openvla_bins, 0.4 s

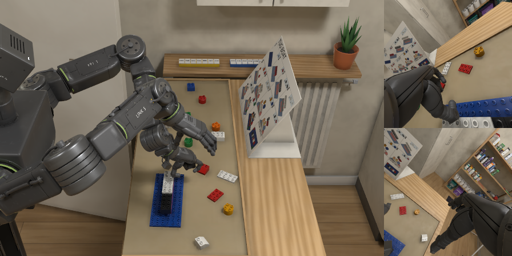R 4 50 1263, -1 77 63, 100 2 0, 81, tips 13 -10 103, 18 89 104, 3 90 105, -11 90 102, -24 88 86. L -17 151 1536, -2 77 63, -92 23 -31, 28, tips 13 -12 90, 13 -67 91, 6 -37 62, -8 -33 56, -18 -33 50. Base. Camera 1172, 1 -77 -64

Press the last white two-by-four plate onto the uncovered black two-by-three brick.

128 128 128 128 128 128 255 128 128 128 128 128 128 128 128 128 128 128 128 128 128 128 173 121 149 129 85 92 88 128 128 128 128 128 128 128 128 128 128 128 128 128 128 128 128 128 128
